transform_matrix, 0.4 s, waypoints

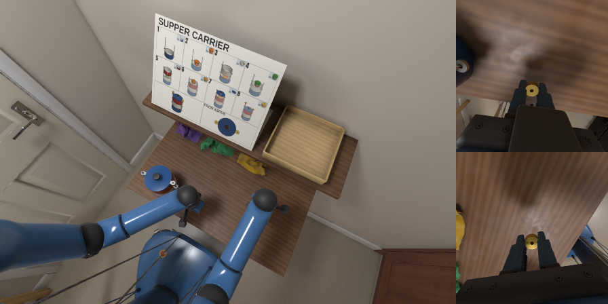R 473 -232 124, 0 0 -100, -86 -50 0, 23. L 382 9 40, 0 0 -100, 0 -100 0, 22. Base. Camera 293 -184 1037, 36 17 -92, 47 -88 2
right matrix: 0.502 -0.865 -0.004 0.473 -0.865 -0.502 -0.003 -0.232 0.000 0.005 -1.000 0.124; gripper: 0.023
left matrix: 1.000 0.001 0.003 0.382 0.001 -1.000 0.003 0.009 0.003 -0.003 -1.000 0.040; gripper: 0.022
base: 0.000 0.000 0.000

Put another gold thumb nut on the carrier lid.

right matrix: 0.502 -0.865 -0.004 0.472 -0.865 -0.502 -0.003 -0.233 0.001 0.005 -1.000 0.148; gripper: 0.017
left matrix: 1.000 0.001 0.004 0.381 0.001 -1.000 0.003 0.009 0.004 -0.003 -1.000 0.065; gripper: 0.016
